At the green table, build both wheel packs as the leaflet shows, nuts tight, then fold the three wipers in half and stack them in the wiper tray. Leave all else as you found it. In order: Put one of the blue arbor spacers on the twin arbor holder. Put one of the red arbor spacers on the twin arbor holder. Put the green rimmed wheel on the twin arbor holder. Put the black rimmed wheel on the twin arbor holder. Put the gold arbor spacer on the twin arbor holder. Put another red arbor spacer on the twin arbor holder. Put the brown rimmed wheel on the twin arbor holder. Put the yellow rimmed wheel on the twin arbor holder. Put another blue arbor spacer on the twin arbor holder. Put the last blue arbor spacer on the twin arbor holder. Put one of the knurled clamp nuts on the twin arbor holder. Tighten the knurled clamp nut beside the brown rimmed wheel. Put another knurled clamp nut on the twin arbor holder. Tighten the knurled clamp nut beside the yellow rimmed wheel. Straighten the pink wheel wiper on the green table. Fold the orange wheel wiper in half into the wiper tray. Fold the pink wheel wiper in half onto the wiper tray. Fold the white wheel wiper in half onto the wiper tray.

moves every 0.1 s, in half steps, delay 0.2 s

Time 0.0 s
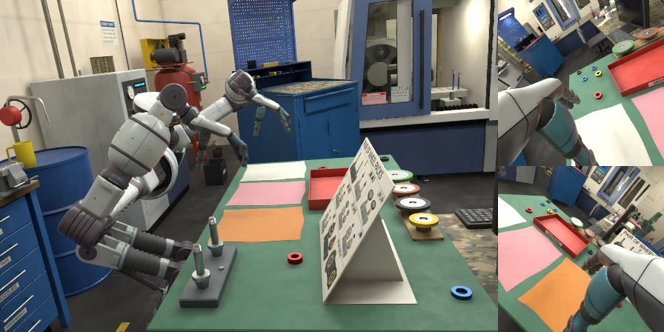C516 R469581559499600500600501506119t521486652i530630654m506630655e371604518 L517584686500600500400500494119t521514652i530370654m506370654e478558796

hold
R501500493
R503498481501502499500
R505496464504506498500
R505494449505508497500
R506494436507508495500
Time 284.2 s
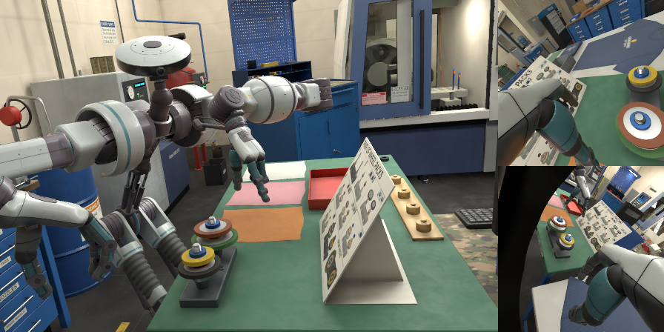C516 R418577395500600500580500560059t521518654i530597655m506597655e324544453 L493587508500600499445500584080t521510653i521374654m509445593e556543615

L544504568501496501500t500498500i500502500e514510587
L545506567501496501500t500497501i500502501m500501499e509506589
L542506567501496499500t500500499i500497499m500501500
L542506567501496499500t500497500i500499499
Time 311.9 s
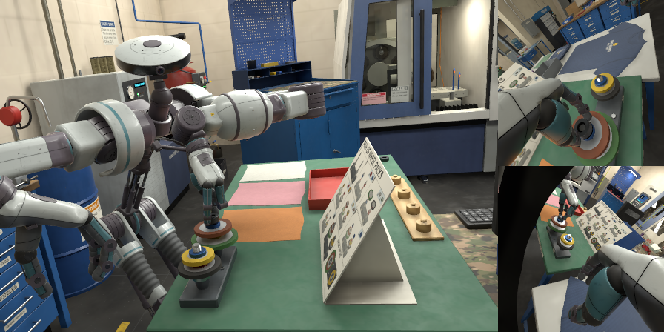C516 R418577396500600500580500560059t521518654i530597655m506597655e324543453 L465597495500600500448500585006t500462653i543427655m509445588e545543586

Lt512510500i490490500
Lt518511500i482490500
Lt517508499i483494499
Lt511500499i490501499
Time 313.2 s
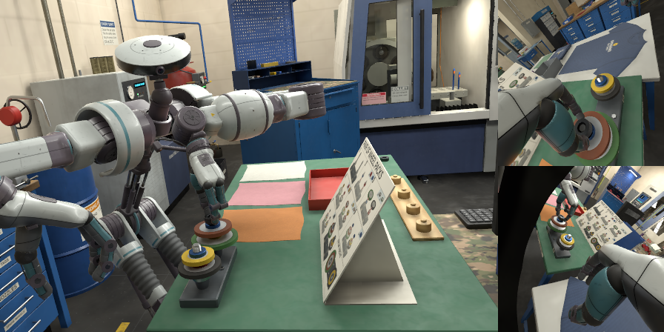C516 R418577395500600500580500560059t521518654i530597655m506597655e324543453 L465597495500600500448500585019t516471653i527419655m509445588e545543587

Lt498482499i503515497
Lt500483499i500515497
Lt496496500i503503500
Lt496499500i504500500
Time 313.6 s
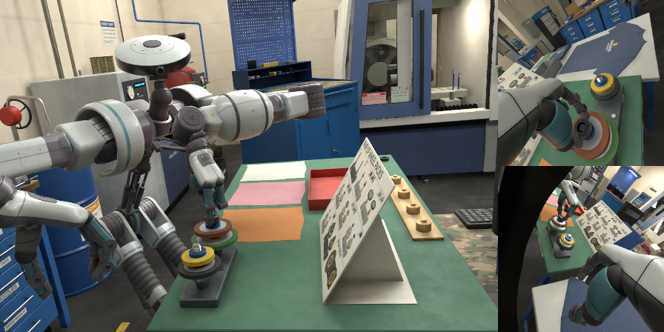C516 R418577396500600500580500560059t521518654i530597655m506597655e324543453 L465597495500600500448500585009t505464653i539424655m509445588e545543586

Lt496501500i504498500
Lt500504500i501496500
L500502500t508508500i493491500
Lt517511500i485489500
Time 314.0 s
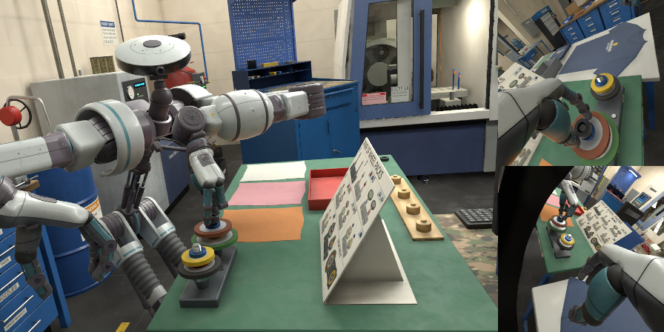C516 R418577395500600500580500560059t521518654i530597655m506597655e324543453 L465597495500600500448500585007t499462653i544426655m509445588e545543587

Lt519510499i481492499
Lt514504499i487498499
Lt507495499i494506499
Lt503488499i499512499
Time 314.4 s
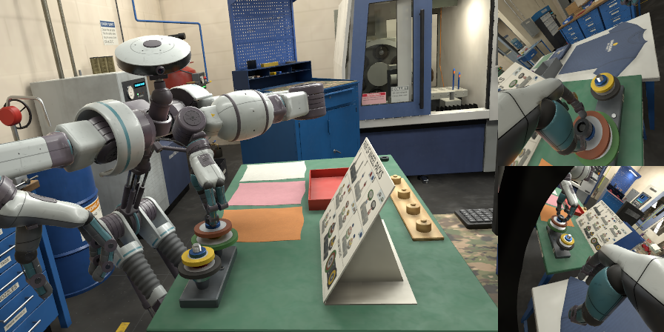C516 R418577396500600500580500560059t521518654i530597655m506597655e324543453 L465597495500600500448500585022t515472654i529415655m509445588e545544587

Lt502486498i501513498
Lt499487498i502512498
L500500500t498487498i504512497
Lt496486498i505512497
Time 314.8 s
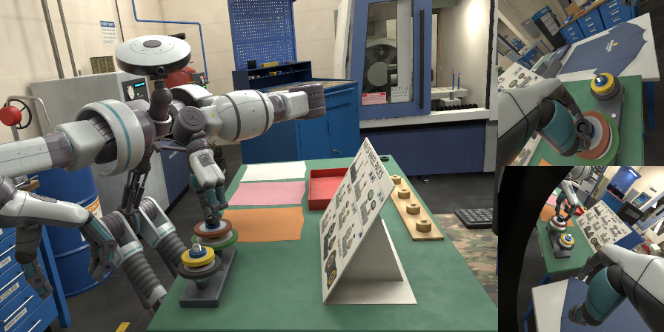C516 R418577396500600500580500560059t521518654i530597655m506597655e324543453 L465597495500600500448500585019t521471653i523418655m509445588e545543587

Lt494485498i506513497
Lt494484498i506514497
Lt495483498i506515497
Lt497482498i504516496
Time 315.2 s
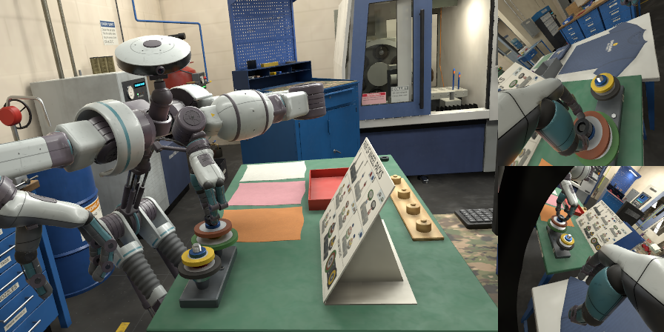C516 R418577395500600500580500560059t521518654i530597655m506597655e324543453 L465597495500600500448500585018t515470654i529419655m509445588e545543587

Lt499483499i502515497
Lt501484499i499514497
Lt496498500i504502500
Lt495501500i504498500
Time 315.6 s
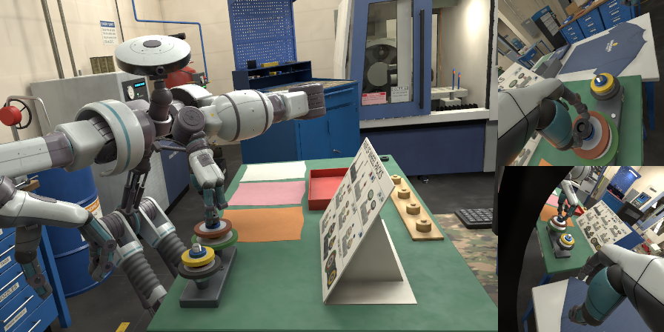C516 R418577395500600500580500560059t521518654i530597655m506597655e324543453 L465597495500600500448500585008t504463653i540425655m509445588e545543586

Lt498503500i503496500
Lt504507500i496492500
Lt514510500i488490500
Lt519510500i482491500
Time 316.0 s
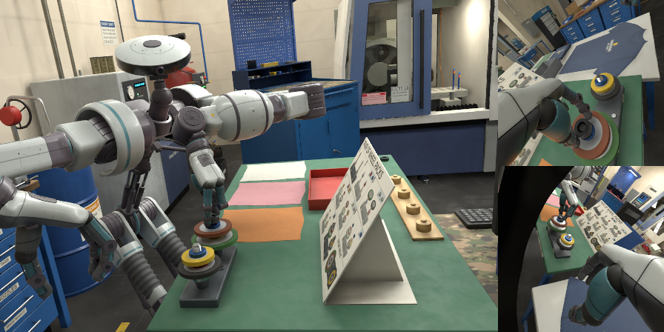C516 R418577395500600500580500560059t521518654i530597655m506597655e324543453 L465597495500600500448500585008t498463653i544425655m509445588e545543587

Lt516506499i484496499
Lt509499499i491503499
Lt504491498i497509498
Lt503487498i501513498
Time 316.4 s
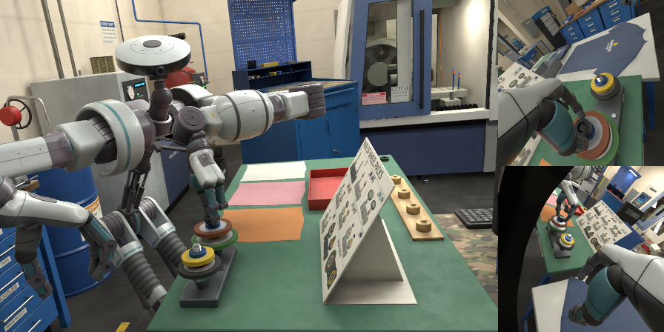C516 R418577396500600500580500560059t521518654i530597655m506597655e324543453 L465597495500600500448500585023t518473654i526415655m509445588e545543587

Lt499487498i502512498
Li503512498
Lt497487498i504512497
Lt496486498i506513497
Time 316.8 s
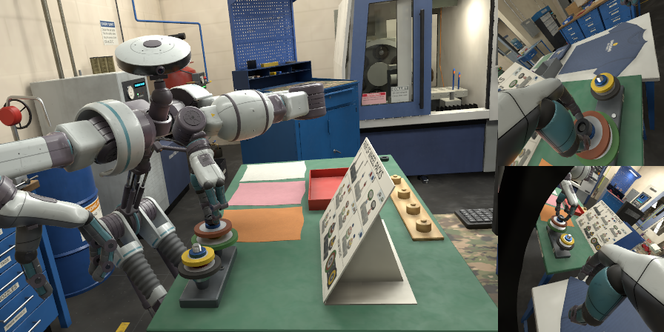C516 R418577395500600500580500560059t521518654i530597655m506597655e324543453 L465597495500600500448500585019t520471653i523418655m509445588e545543587

Lt495485498i507514497
Lt495483498i507515497
Lt496482499i505516497
Lt498482499i502515497
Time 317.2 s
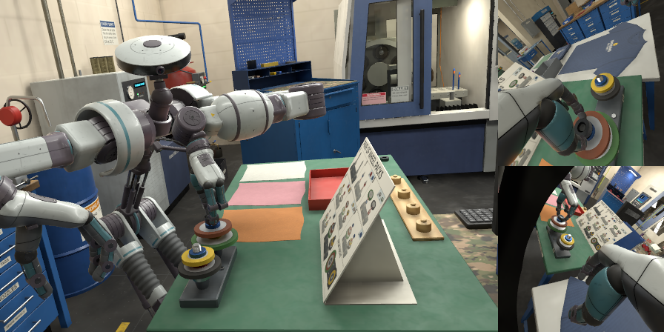C516 R418577395500600500580500560059t521518654i530597655m506597655e324543453 L465597495500600500448500585016t511469653i532420655m509445588e545543587

Lt501483499i500514497
Lt497497500i503503500
Lt496500500i504499500
Lt496502500i503498500
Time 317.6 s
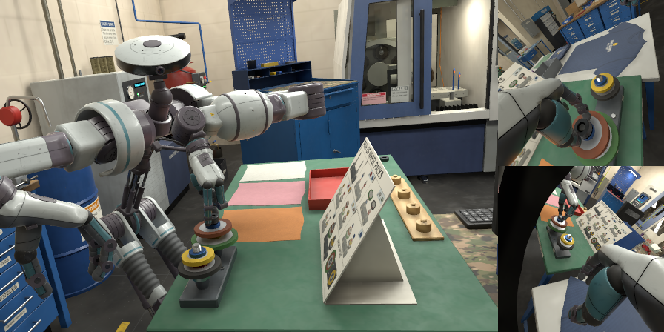C516 R418577396500600500580500560059t521518654i530597655m506597655e324543453 L465597495500600500448500585005t502461653i541427655m509445588e545543586

Lt501505500i499494500
Lt510509500i491491500
Lt518511500i484490500
Lt519509499i483493499
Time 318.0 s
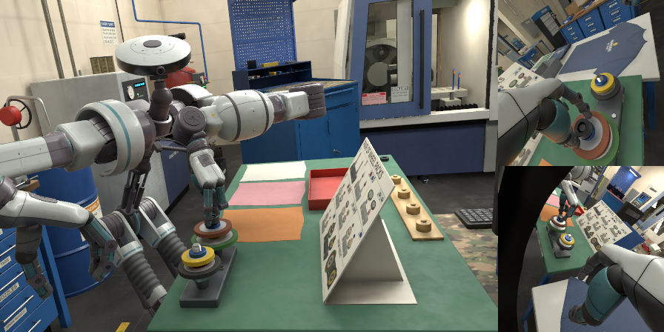C516 R418577395500600500580500560059t521518654i530597655m506597655e324543453 L465597495500600500448500585010t500465654i543423655m509445588e545543587

Lt512502499i488499499
Lt506493499i495507499
Lt502487498i499512498
Lt499487498i501513498
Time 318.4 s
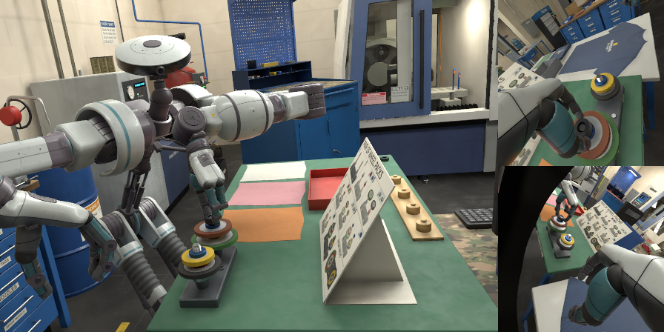C516 R418577395500600500580500560059t521518654i530597655m506597655e324543453 L465597495500600500448500585023t520473653i524415654m509445588e545543587

Li503512498
Lt498487498i504512497
Lt497487498i505512497
L500502500t495485498i505513497
Lt495484498i506514497
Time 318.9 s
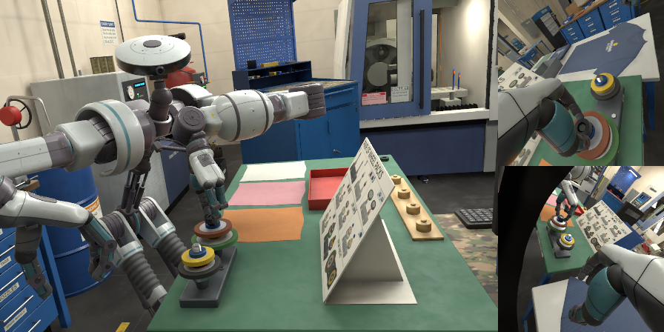C516 R418577395500600500580500560059t521518654i530597655m506597655e324543453 L465597495500600500448500585019t519471653i525418655m509445588e545543587

Lt495483498i505515496
Lt498483498i504515496
Lt500484499i502514497
Lt497496500i504503500
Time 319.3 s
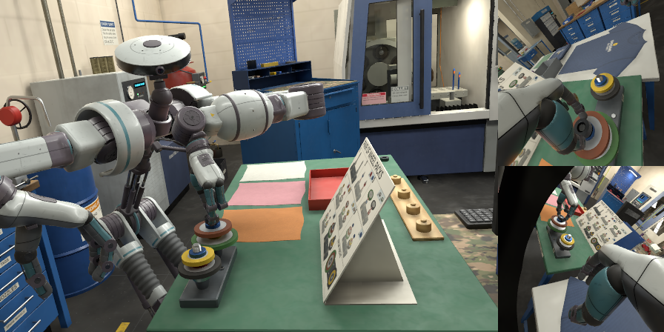C516 R418577396500600500580500560059t521518654i530597655m506597655e324543453 L465597495500600500448500585014t509467653i534421655m509445588e545543586

Lt497500500i503500500
Lt496502500i503498500
Lt499503500i501496500
Lt506506500i495493500
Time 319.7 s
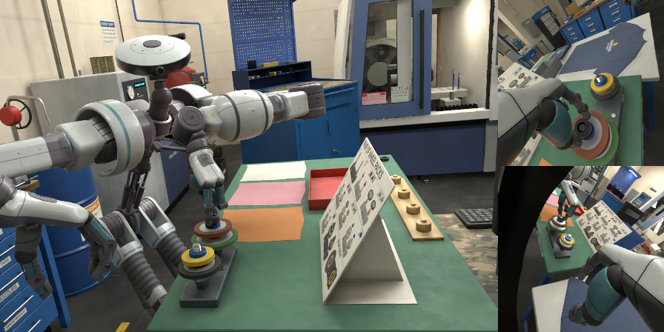C516 R418577396500600500580500560059t521518654i530597655m506597655e324543453 L465597495500600500448500585009t503464653i541424655m509445588e545543586

Lt514508500i487492500
Lt517508500i483493500
Lt513504500i487498500
Lt507496499i494504499
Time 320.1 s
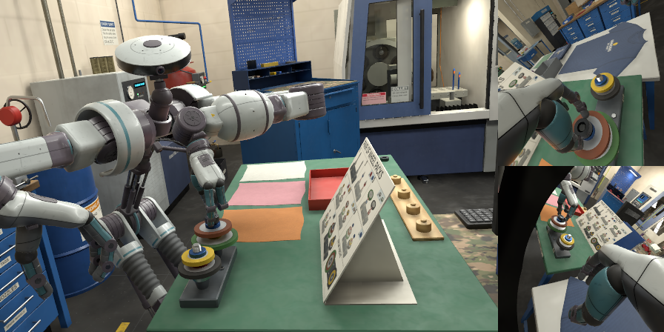C516 R418577395500600500580500560059t521518654i530597655m506597655e324543453 L465597495500600500448500585018t508470653i536417655m509445588e545544587

Lt503489498i499511498
Lt502486498i501513498
Lt499488498i501512498
Li502511497
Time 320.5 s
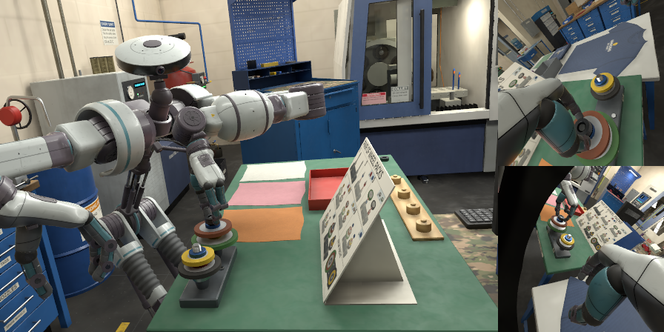C516 R418577395500600500580500560059t521518654i530597655m506597655e324543453 L465597495500600500448500585020t520471653i523418654m509445588e545544587

Lt499488498
Lt499488498i503511497
Lt498488498
Li503511498
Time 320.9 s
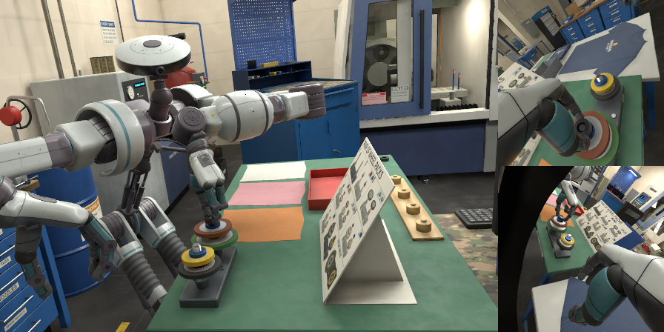C516 R418577395500600500580500560059t521518654i530597655m506597655e324543453 L465597495500600500448500585018t519470653i524419655m509445588e545544587

Li503512497
Lt499488498
hold
Lt499500500i501499500
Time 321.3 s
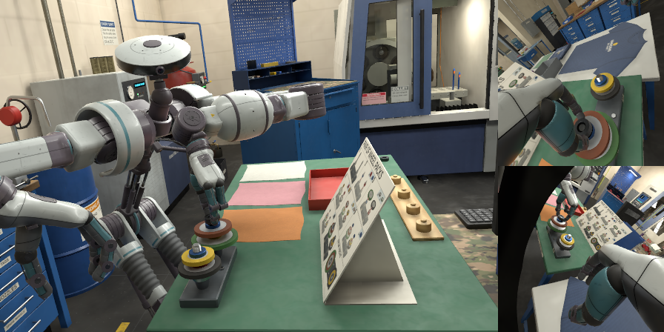C516 R418577395500600500580500560059t521518654i530597655m506597655e324543453 L465597495500600500448500585018t517470653i527419655m509445588e545544587

Lt499503500i501496500
Lt499504500i501496500
Lt501503500i499497500
Lt503502500i497498500
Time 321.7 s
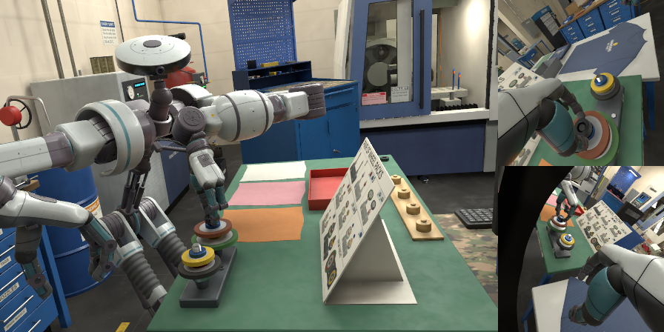C516 R418577395500600500580500560059t521518654i530597655m506597655e324543453 L465597495500600500448500585021t515472653i529416655m509445588e545544587

Lt505501500i495499500
Lt505501500i496499500
Lt503497499i498503499
Lt502491499i500509499
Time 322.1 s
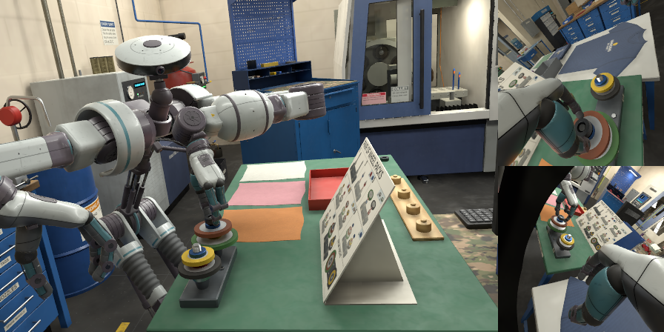C516 R418577395500600500580500560059t521518654i530597655m506597655e324543453 L465597495500600500448500585025t519474653i525414655m509445588e545544587

Lt502486498i501513498
Lt499487498i502513498
hold
hold
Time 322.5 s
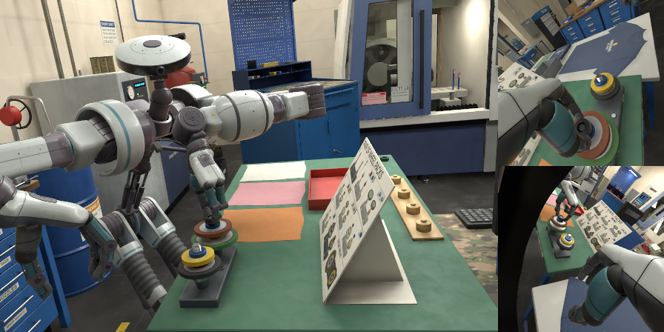C516 R418577396500600500580500560059t521518654i530597655m506597655e324543453 L465597495500600500448500585019t521471653i523418655m509445588e545544587

Lt499488498
hold
hold
hold
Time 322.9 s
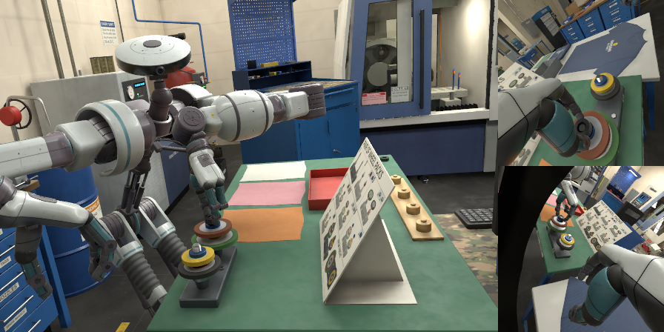C516 R418577395500600500580500560059t521518654i530597655m506597655e324543453 L465597495500600500448500585019t519471653i524418655m509445588e545544587

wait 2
Lt502488498i501511497
Lt502494499i501505498
Lt501501500i501498500
Lt500504500i501496500
Li500496500
Li499498500
Lt501501500i498499500
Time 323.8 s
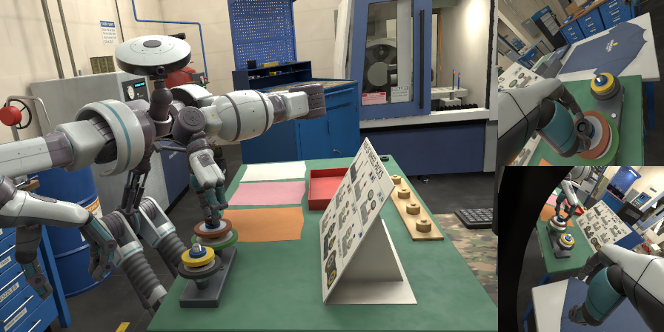C516 R418577396500600500580500560059t521518654i530597655m506597655e324543453 L465597495500600500448500585022t520473653i525416655m509445588e545544587

hold
Lt500499500i500499500
Lt501498500i499498500m500501504
Lm500501505
Li499501500
Lt501496500i500505500
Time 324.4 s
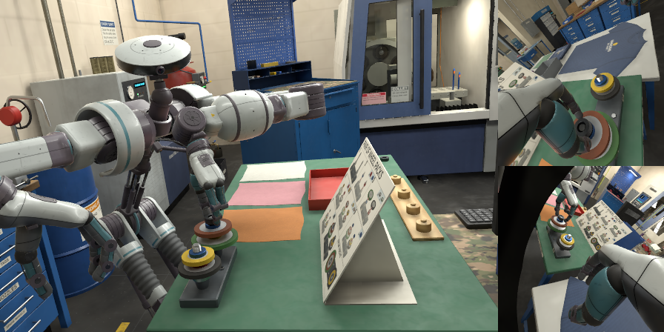C516 R418577395500600500580500560059t521518654i530597655m506597655e324543453 L465597495500600500448500585025t520474653i523412655m509445589e545544587

Lt500495500
Lt501500500i500505500
Lt500501500i500505500
Lt500497499i500502499
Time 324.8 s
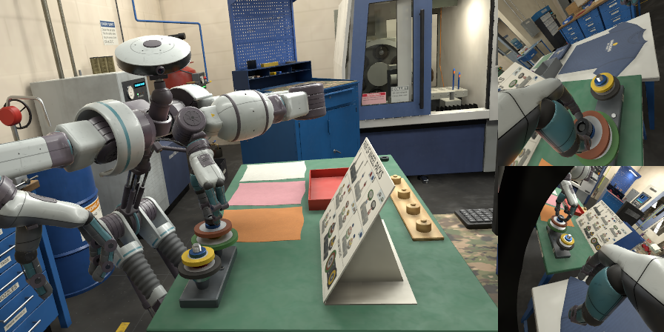C516 R418577396500600500580500560059t521518654i530597655m506597655e324543453 L465597495500600500448500585021t521472653i523416655m509446593e545544587

Lt501491499i501505499m500500498
Lt501487498i501509498m500501496
Lt501487498i502510498
Lt501487497i502512497m500500496
Lm500500496
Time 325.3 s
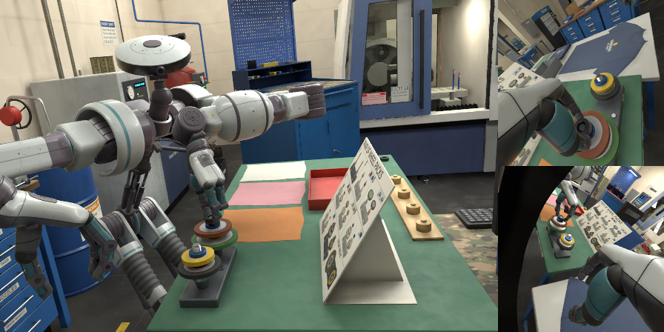C516 R418577396500600500580500560059t521518654i530597655m506597655e324543453 L465597495500600500448500585018t521470653i523418655m509446590e545544587

Lm500500496
Lt501487498m500500496
hold
Lm500500496
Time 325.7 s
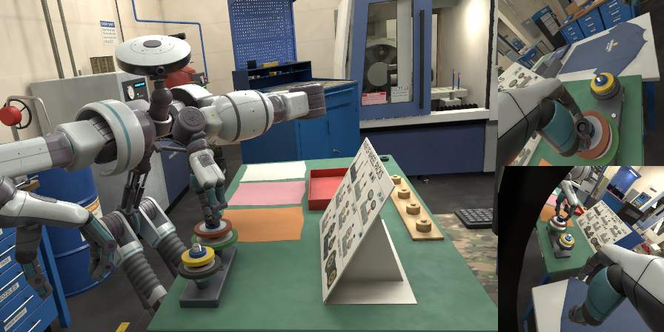C516 R418577396500600500580500560059t521518654i530597655m506597655e324543453 L465597495500600500448500585018t521470653i523418655m509446585e545544587

hold
hold
Lm500499498
hold
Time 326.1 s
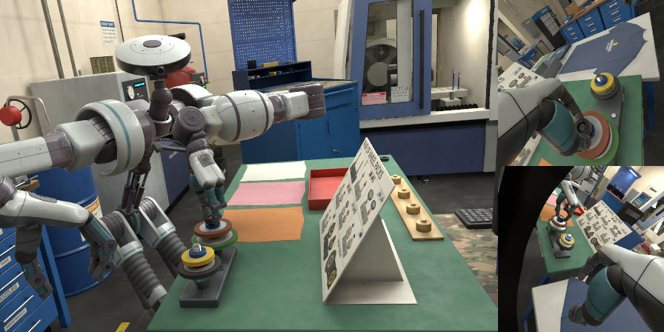C516 R418577396500600500580500560059t521518654i530597655m506597655e324543453 L465597495500600500448500585018t521470653i523418655m509446580e545544587

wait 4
Lt501491498i501508498m500500501
Lt500503500i500497500m500500503
Lt500505500i500495500
Lm500500503
Lm500500503
hold
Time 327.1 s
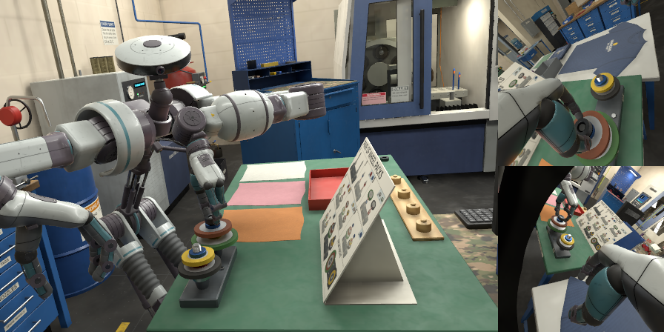C516 R418577395500600500580500560059t521518654i530597655m506597655e324543453 L465597495500600500448500585024t521474653i523414655m509445582e545544587

Lt500499500i500501500m500500502
Lt500495500i500505500m500500502
Lt501488499i501511499
Lt501484498i501515497
Lt498485497i502515496m500500501
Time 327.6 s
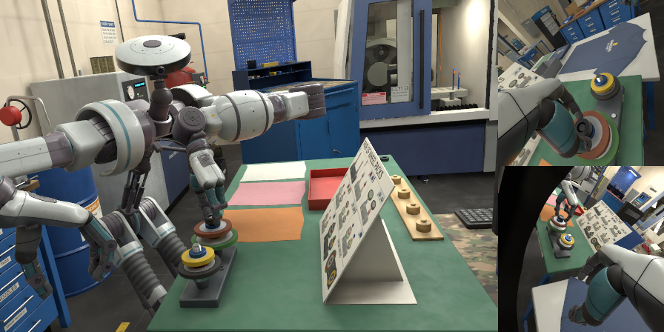C516 R418577395500600500580500560059t521518654i530597655m506597655e324543453 L465597495500600500448500585023t521474653i523415655m509445585e545544587

Lt497486497i503514496
Lt496485497i505515496
Lt496484497i506515496m500500501
Lt495483497i506515496
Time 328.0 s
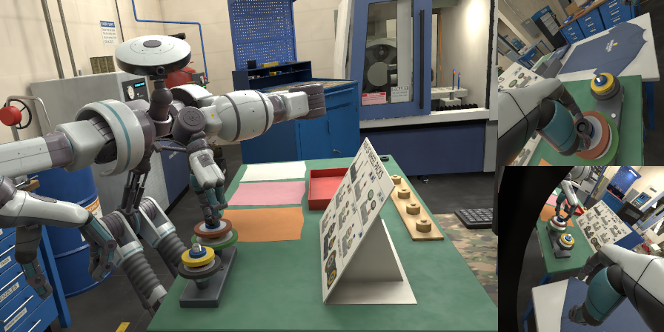C516 R418577395500600500580500560059t521518654i530597655m506597655e324543453 L465597495500600500448500585018t519470653i524418655m509445586e545544586

Lt496482498i506516496
Lt497481498i504517496
Lt499480499i502517497
Li499516496
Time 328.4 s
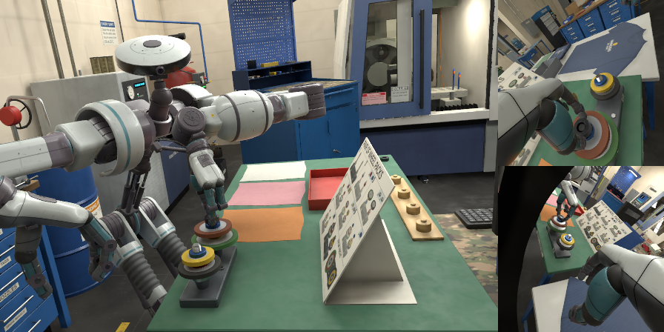C516 R418577395500600500580500560059t521518654i530597655m506597655e324543453 L465597495500600500448500585014t510467653i534421655m509445587e545544586

Lt496496500i504503500
Lt495500500i504499500
Lt496501500i504497500
Lt501504500i500495500
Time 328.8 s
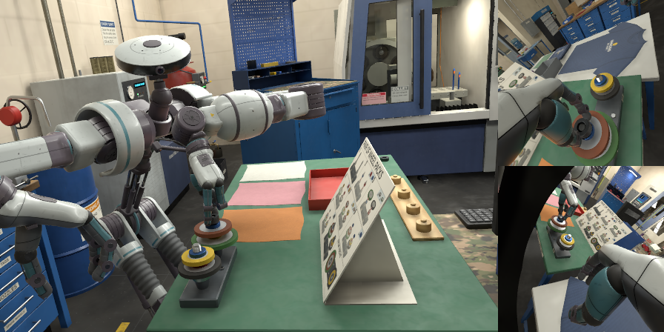C516 R418577396500600500580500560059t521518654i530597655m506597655e324543453 L465597495500600500448500585005t502462654i542427655m509445587e545543586

Lt509509500i492491500
Lt517511500i484490500
Lt519510500i482492500
Lt513503499i488499499
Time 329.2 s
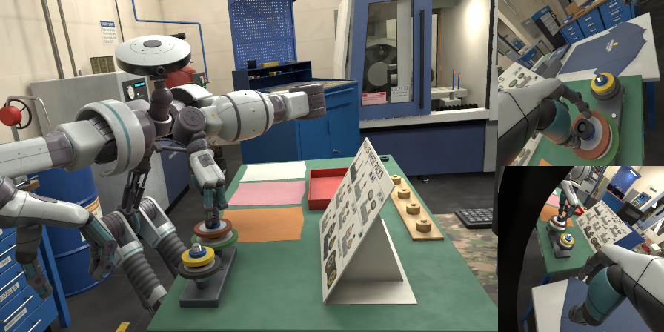C516 R418577395500600500580500560059t521518654i530597655m506597655e324543453 L465597495500600500448500585012t502466654i542421655m509445587e545544587

Lt507493499i495507499
Lt503486498i500514498
Lt502484497i501515497
Lt498485497i502514496
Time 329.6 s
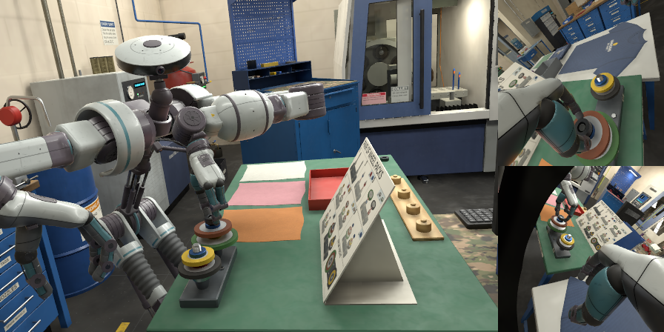C516 R418577395500600500580500560059t521518654i530597655m506597655e324543453 L465597495500600500448500585021t521472653i524417654m509445587e545544587

Lt497485497i504514496
Lt495484497i505515496
Lt496483497i506515496
Lt496482498i505516496
